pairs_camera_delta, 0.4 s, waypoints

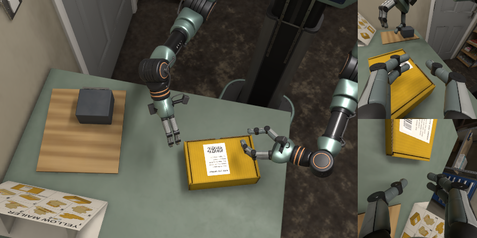R -24 60 1204, 20 87 46, 27 40 -88, 40, tips 0 -29 146, 12 28 146, -12 28 147. L 226 63 1212, -84 -30 46, 49 -78 39, 33, tips 0 26 145, 12 -24 147, -12 -24 146. Base. Camera 1278, 1 -44 -90

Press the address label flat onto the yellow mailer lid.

R: position x=-1 y=+0 z=+1 grip=-1 thumb thumb_x=+0 thumb_y=+0 thumb_z=+0 index index_x=+0 index_y=+0 index_z=+0 middle middle_x=+0 middle_y=+0 middle_z=+0 | L: position x=+1 y=-1 z=-1 rotation rx=+0.3 ry=-0.1 rz=+0.5 grip=+3 thumb thumb_x=+0 thumb_y=+1 thumb_z=+0 index index_x=+0 index_y=-2 index_z=+0 middle middle_x=+0 middle_y=-2 middle_z=+0
